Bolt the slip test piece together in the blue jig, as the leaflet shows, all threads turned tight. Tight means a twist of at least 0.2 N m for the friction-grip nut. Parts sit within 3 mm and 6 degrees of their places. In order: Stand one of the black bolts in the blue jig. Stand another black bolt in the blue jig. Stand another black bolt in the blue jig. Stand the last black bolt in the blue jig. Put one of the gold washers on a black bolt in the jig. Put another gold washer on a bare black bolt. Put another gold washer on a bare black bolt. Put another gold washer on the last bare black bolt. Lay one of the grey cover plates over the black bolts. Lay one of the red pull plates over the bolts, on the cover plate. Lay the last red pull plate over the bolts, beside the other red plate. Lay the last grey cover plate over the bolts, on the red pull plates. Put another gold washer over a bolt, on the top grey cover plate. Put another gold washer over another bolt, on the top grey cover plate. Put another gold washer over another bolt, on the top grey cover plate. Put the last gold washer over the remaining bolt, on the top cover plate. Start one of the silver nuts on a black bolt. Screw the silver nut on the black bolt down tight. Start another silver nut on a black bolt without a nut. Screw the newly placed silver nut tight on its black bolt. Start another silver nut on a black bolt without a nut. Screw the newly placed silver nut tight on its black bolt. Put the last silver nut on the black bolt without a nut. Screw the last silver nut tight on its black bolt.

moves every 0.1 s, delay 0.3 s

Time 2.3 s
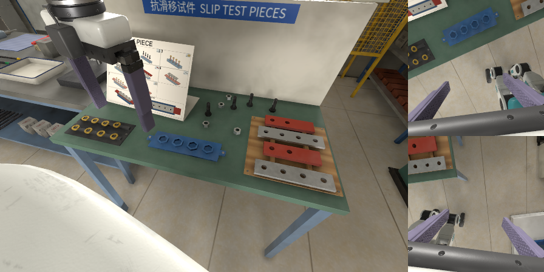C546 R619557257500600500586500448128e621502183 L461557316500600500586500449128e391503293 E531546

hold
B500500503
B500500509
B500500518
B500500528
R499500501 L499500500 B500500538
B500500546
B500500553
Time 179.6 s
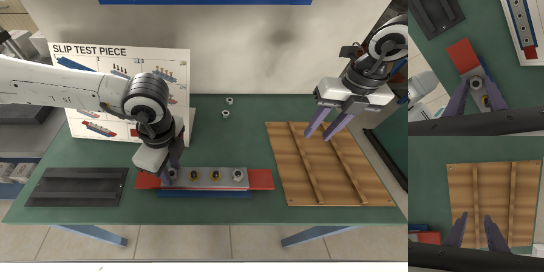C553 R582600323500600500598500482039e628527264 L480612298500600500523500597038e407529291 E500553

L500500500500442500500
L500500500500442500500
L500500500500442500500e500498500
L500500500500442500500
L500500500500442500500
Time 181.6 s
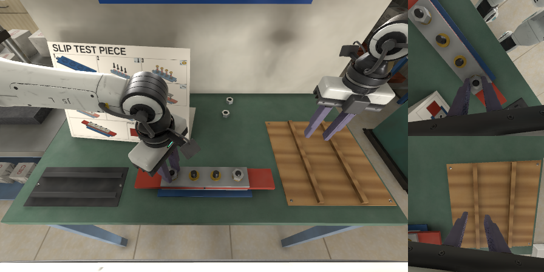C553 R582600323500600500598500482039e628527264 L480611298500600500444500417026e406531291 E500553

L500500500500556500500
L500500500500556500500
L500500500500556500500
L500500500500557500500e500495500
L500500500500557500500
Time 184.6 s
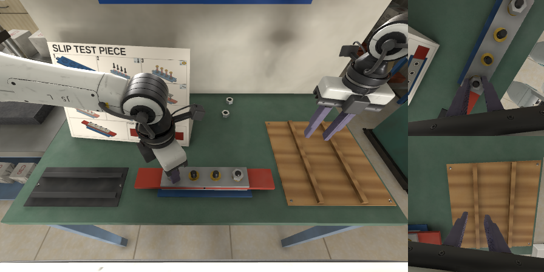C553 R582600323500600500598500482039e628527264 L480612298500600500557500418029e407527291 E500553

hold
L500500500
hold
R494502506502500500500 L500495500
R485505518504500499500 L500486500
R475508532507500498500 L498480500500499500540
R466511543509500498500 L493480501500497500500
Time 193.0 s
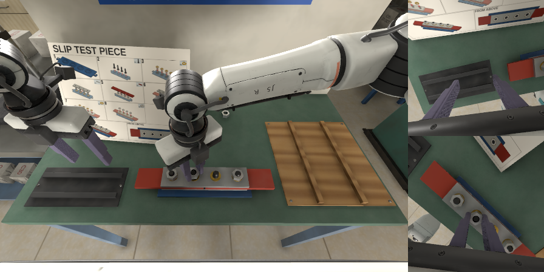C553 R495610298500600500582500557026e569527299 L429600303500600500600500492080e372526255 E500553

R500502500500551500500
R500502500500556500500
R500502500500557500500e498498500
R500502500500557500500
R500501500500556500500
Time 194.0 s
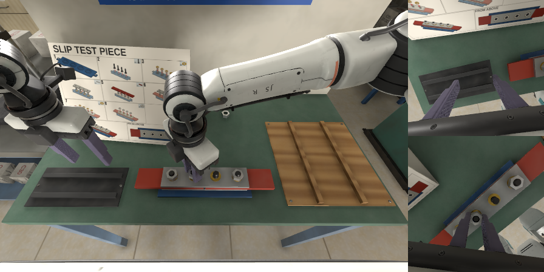C553 R495611298500600500554500416026e568527299 L429601303500600500600500492080e372526254 E500553

R501501500500557500500e499495499
R500501500500557500500
R500501499500557500500
R500501499500556500500
R500501499500556500500
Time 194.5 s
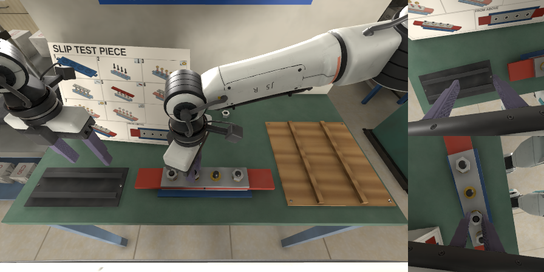C553 R495610298500600500462500407026e568525299 L429601303500600500600500492080e372526255 E500553

R500501499500557500500
R500501499500557500500
R500501499500556500500
R500501499500556500500e498495500
R500501499500557500500
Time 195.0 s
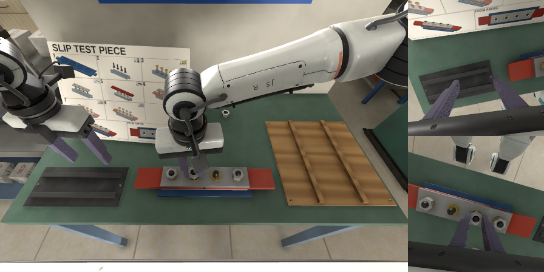C553 R495610298500600500400500498026e567523299 L429600303500600500600500492080e372526254 E500553

R499501499500544500512
R499501499500521500500
hold
hold
R500500500500500500500
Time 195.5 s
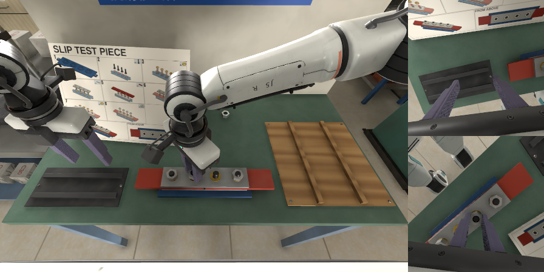C553 R495611298500600500438500578026e567522299 L429601303500600500600500492080e372526255 E500553

hold
R500499501500487500500
R500499501500464500500
R500500500500447500500
R500500500500442500500
R500500500500442500500
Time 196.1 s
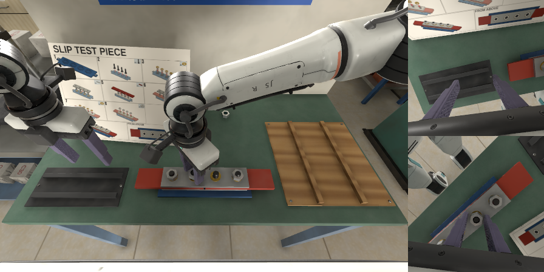C553 R495611298500600500433500574038e567522299 L429601303500600500600500492080e372526255 E500553

R500500500500442500500e501500500
R500500500500442500500
R500500500500442500500
R500500500500442500500
R500500500500442500500
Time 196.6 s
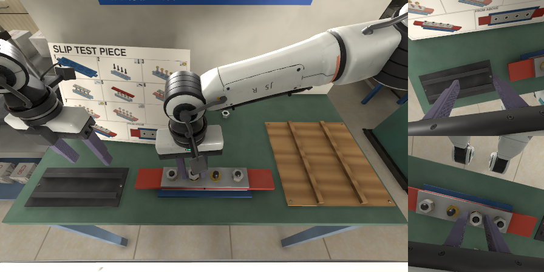C553 R495611298500600500400500491038e567524299 L429601303500600500600500492080e372526255 E500553

R500500500500442500500
R500500500500441500500
R500500500500441500500
R500500500500442500500
R500500500500442500500
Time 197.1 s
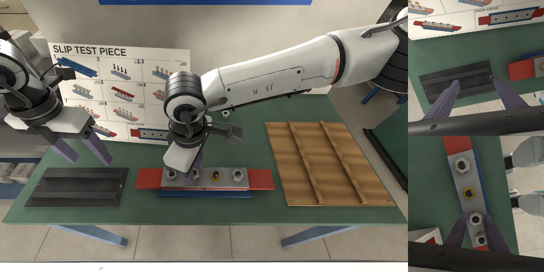C553 R495611298500600500462500408038e568526299 L429601303500600500600500492080e372526255 E500553

R500500500500442500500e499500500
R500500500500442499500
R500500500500442499500
R500501500499442500500
R500500501500442500500
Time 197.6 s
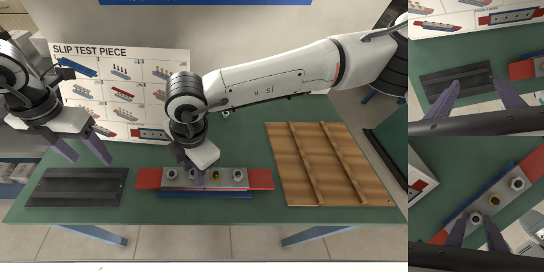C553 R495611298500600500573501431038e568527299 L429601303500600500600500492080e372526254 E500553

R500500500500442500500
R500500500500442500500
R500500500500442500500
R500500500500442500500
R500500500500454500462
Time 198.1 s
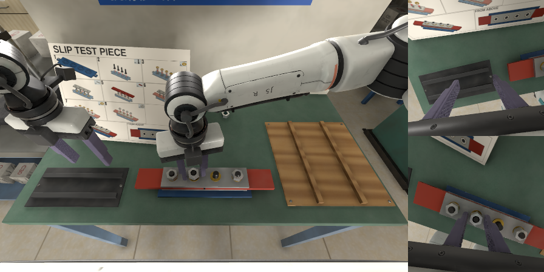C553 R495611298500600500598500522038e569528300 L429601303500600500600500492080e372526254 E500553

R500500500500478500500
hold
R500500500
hold
R500500500500499500500
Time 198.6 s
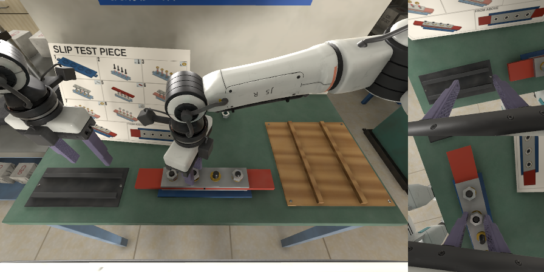C553 R495611298500600500539500592038e569529300 L429601303500600500600500492080e372526255 E500553

hold
hold
R500500500500525500500e499495500
R500500500500549500500
R500500500500557500500
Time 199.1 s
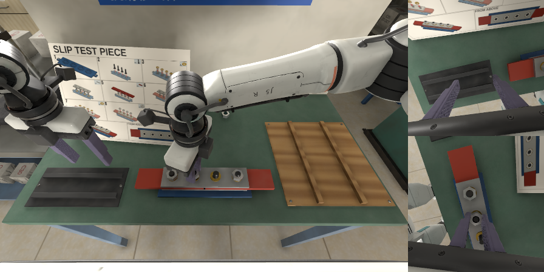C553 R495611298500600500537500593026e569529300 L429601303500600500600500492080e372526255 E500553

R500500500500558500500
R500500500500559499500
R500500500500558499500
R500500500500558500500e499496499
R500500500500558500500
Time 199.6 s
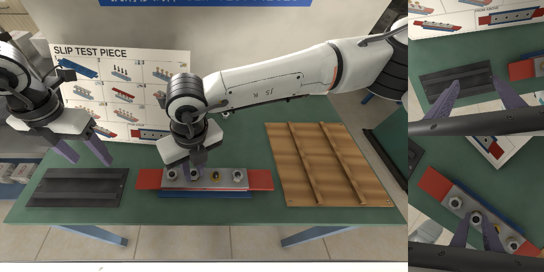C553 R495612298499600500587500549026e569529300 L429602303500600500600500492080e372526255 E500553

R500500500500558500500
R500500500500559500500
R500500500500559500500
R500500500500558500500
R500500500500558500500
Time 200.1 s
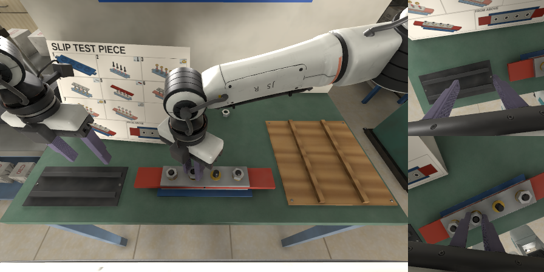C553 R495610298500600500577500436026e568525299 L429599303500600500600500492080e372525254 E500553

R500500500500558500500
R500500500500558500500e499495500
R500500500500559501500
R500500500500559500500
R500500500500558500500
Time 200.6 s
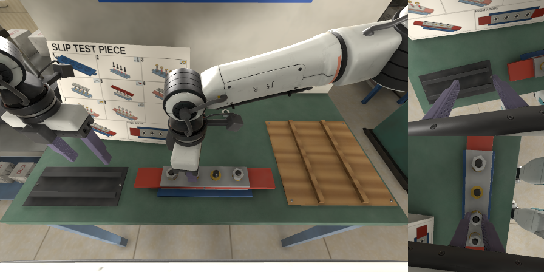C553 R495610298500600500490500401026e568525299 L429599303500600500600500492080e372526254 E500553

R500500500500558500500
R500500500500558501500
R500500500500558500500e498493499
R500500500500558500500
R500500500500559500500
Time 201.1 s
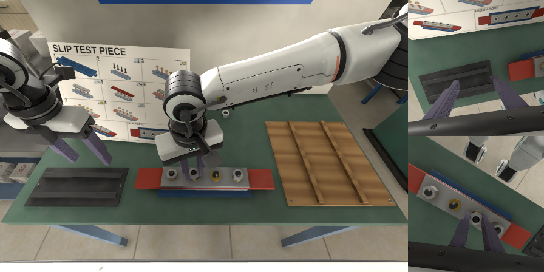C553 R495611298500600500407500463026e567524299 L429600303500600500600500492080e372526254 E500553

R500500500500555500512
R500500500500534500500
R500500500501512500500
hold
hold
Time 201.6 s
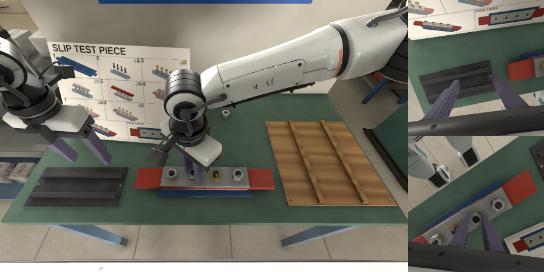C553 R495611298500600500431500572026e567521299 L429600303500600500600500492080e372526254 E500553

hold
hold
hold
R500500500500496500500
R500500500500476500500
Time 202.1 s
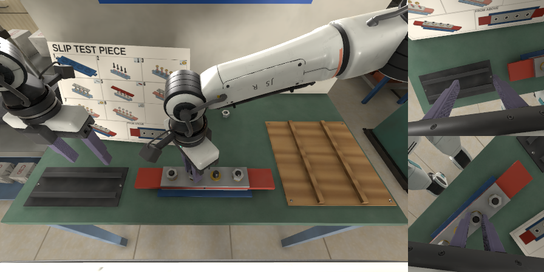C553 R495611298500600500439500579026e567521299 L429600303500600500600500492080e372526254 E500553

R500500500500454500500
R500500500500444500500
R500500500500442500500
R500500500500442500500
R500500500500442500500
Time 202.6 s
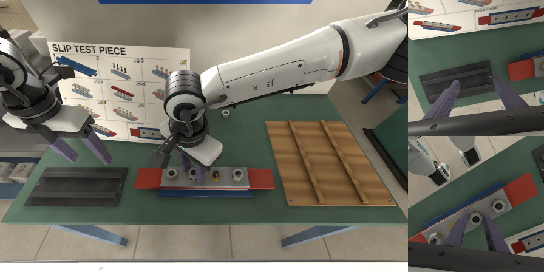C553 R495611298500600500415500553038e567522299 L429600303500600500600500492080e372526254 E500553

R500500500500442500500
R500500500500441500500e500499500
R500500500500441500500
R500500500500442500500
R500501500500442500500
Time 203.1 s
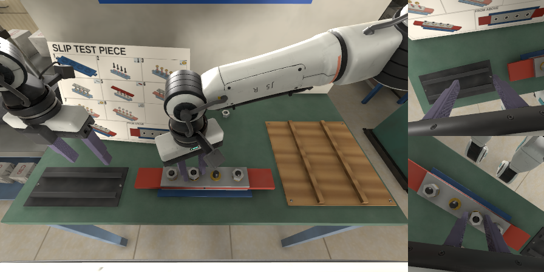C553 R495611298500600500414500450038e568524299 L429600303500600500600500492080e372526254 E500553

R500500500500442500500
R500500500500442500500
R500500500500442500500
R500500500500442500500
R500500500500442500500
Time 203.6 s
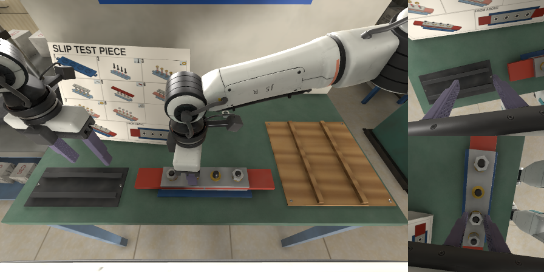C553 R495611298500600500505500400038e568526299 L429600303500600500600500492080e372526254 E500553

R500500500500442499500e499498500
R500500500500442499500
R500500500500442500500
R500500500500442500500
R500500500500441500500
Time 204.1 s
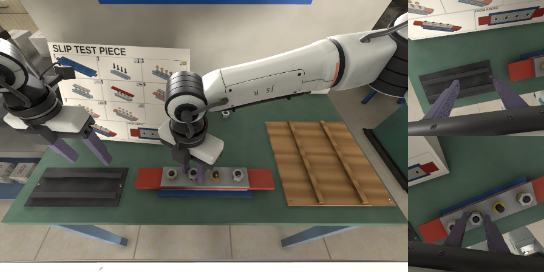C553 R495611298500600500591500458038e568527299 L429600303500600500600500492080e372526254 E500553

R500500500500441500500
R500500500500442500500
R500500500500446500462
R500500500500466500500
R500500500500488500500
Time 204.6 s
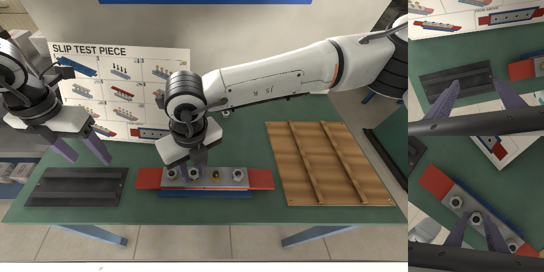C553 R495611298500600500585500553038e569528300 L429600303500600500600500492080e372526254 E500553

hold
hold
hold
R500500500500504500500
R500500500500524500500e499495500
